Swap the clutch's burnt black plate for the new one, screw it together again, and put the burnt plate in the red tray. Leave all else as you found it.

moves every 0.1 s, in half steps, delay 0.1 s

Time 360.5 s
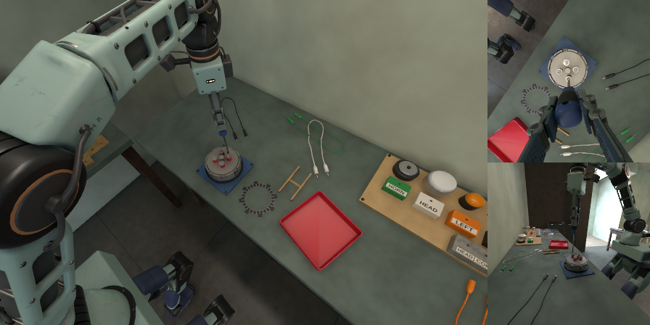C557 R475604354499600499473500596031e443535273

hold
R500500500498500501500
hold
hold
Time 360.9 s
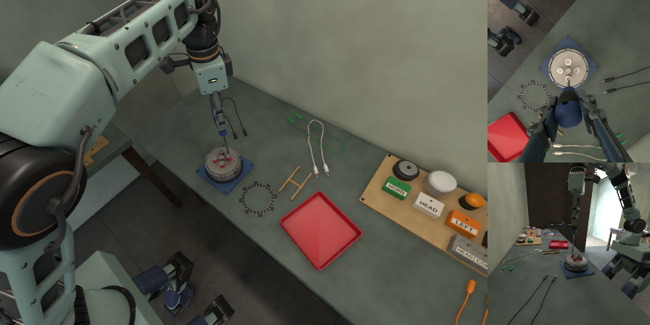C557 R475604354499600499469500595031e444535273

R500502500501500502500
R499506498
R501508497
R500506500
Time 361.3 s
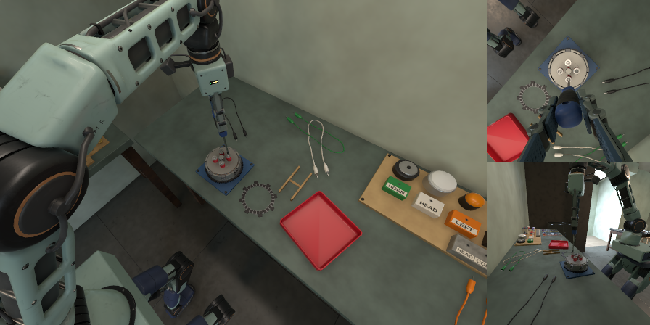C557 R475605354498600500469500595031e444536273

R501506502
R500506500
hold
hold
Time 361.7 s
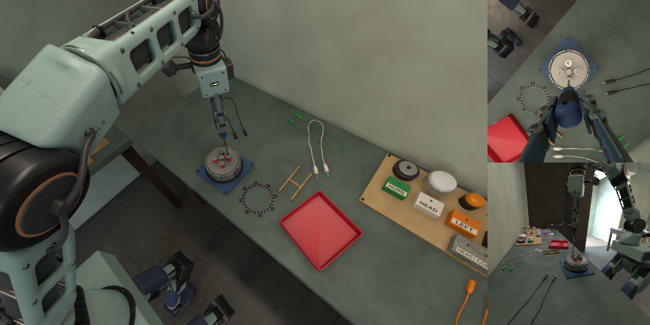C557 R475606354498600500469500595031e444536273

R501506502500548500500
R502506499500594500500
R500508500499614498500
R500506500499616498500
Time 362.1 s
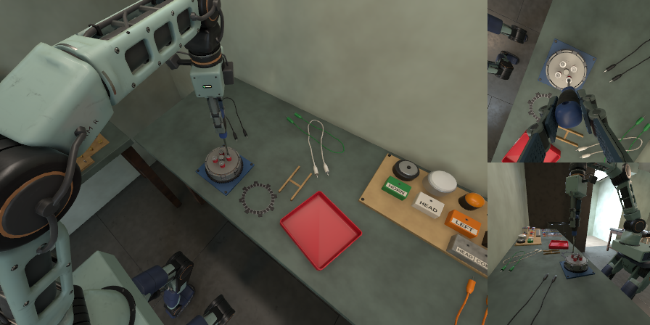C557 R475606353498600501513499599031e443535273

R500506500499616498500
R500506500500616500500
R499506498498612501500
R497506499498614501500
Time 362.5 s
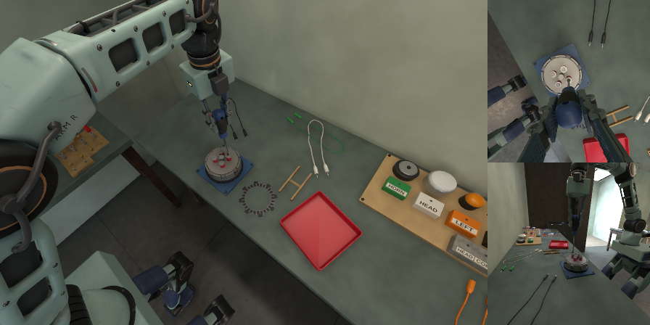C557 R475606353499600502584500555031e438533273

R497506499497614499500
R497506499497616499500
R498506501498616501500
R498506501498614501500
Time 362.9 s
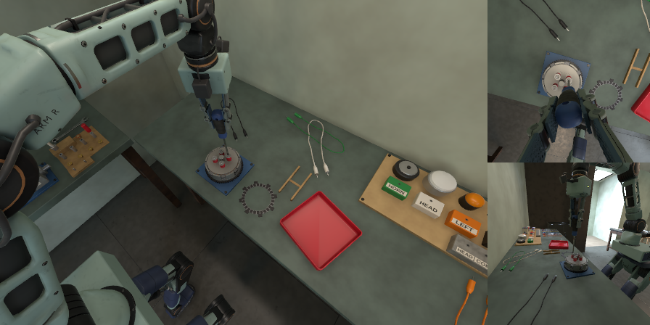C557 R475606353501600502599500483031e433532274

R497506502498616501500e492500506
R496506501500614500500
R498506501500614500500
R497506502500616500500
